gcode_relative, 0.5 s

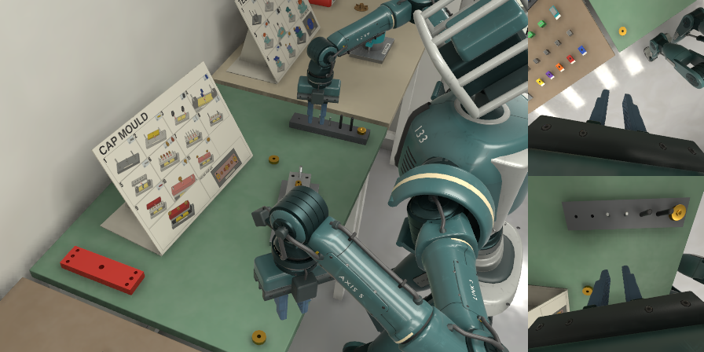R 428 -251 103, 0 1 -100, -97 -25 0, 22. L 220 479 301, 0 0 -100, -72 -70 0, 24. Base. Camera 61 967 1046, 29 -68 -68, -92 -40 1

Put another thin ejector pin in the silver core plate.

T1 G91 G1 X14.9 Y-78.7 Z-10.4
